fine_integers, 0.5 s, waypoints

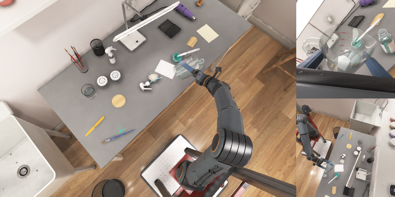R 555 -442 904, 89 -15 -42, -44 -52 -74, 120. Camera 322 107 1906, 24 -22 -95, -69 -72 -1
55530,-44230,90357,-19920,12474,-13910,11965

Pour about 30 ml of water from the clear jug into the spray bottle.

55549,-44215,90483,-19902,12472,-13912,11367
